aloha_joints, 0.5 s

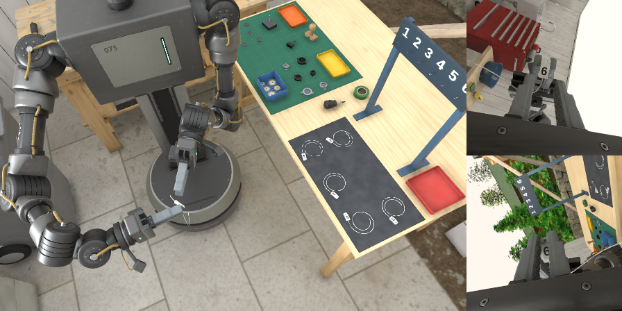R joints 62 24 -48 77 -60 37 -38, 572 -8 1131, -17 98 -9, -13 -11 -99, 12. L joints 13 -3 -42 134 32 -58 -101, 518 10 1137, 90 -43 -7, 13 11 99, 26. Torso joints 795. Camera 907 96 1916, -49 8 -87, 29 96 -7
[0.229, -0.059, -0.742, 2.341, 0.556, -1.012, -1.761, 0.24, 1.075, 0.413, -0.844, 1.338, -1.041, 0.651, -0.670, 0.11, 0.795]

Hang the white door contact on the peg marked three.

[0.285, -0.050, -0.743, 2.266, 0.522, -1.003, -1.679, 0.21, 1.074, 0.414, -0.843, 1.340, -1.041, 0.650, -0.669, 0.00, 0.795]
